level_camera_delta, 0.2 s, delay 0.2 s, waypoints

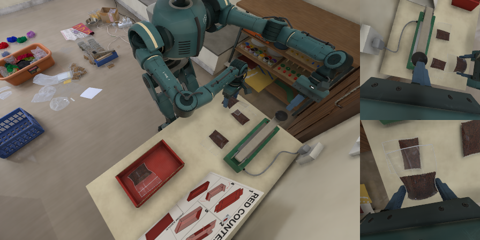R 289 696 519, 11 99 -12, -72 -1 -69, 76. L 476 551 382, -35 89 -31, -68 -1 73, 0. Base. Camera 779, 2 87 49, 100 -3 0

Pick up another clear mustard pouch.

R524496425500504500499 L500500500500499500501 B500500500
